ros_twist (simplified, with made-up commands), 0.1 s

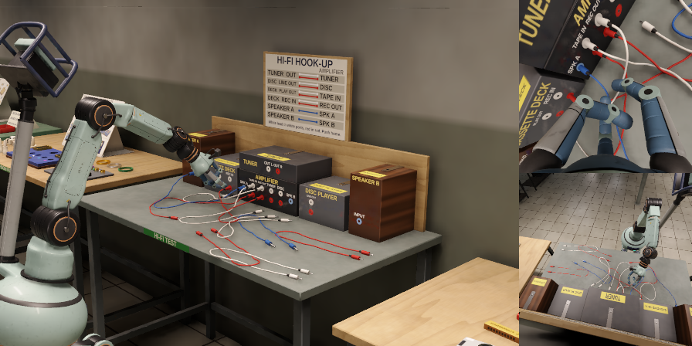R 633 -47 93, 65 -28 -71, -75 -7 -66, 28, tips 0 28 103, 17 9 147, -17 9 147. Base. Camera -935 -1950 745, 66 71 -24, 73 -68 0

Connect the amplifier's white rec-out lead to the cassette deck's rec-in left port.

twist: {linear: {x: -0.086, y: 0.220, z: -0.040}, angular: {x: 0.59, y: -0.23, z: -0.28}}
gripper: {position: 0.028}
thumb: {thumb_x: 0.000, thumb_y: 0.000, thumb_z: 0.000}
index: {index_x: 0.000, index_y: 0.000, index_z: 0.000}
middle: {middle_x: 0.000, middle_y: 0.000, middle_z: 0.000}
cmd_vel: {linear: {x: 0.000, y: 0.000}, angular: {z: 0.00}}
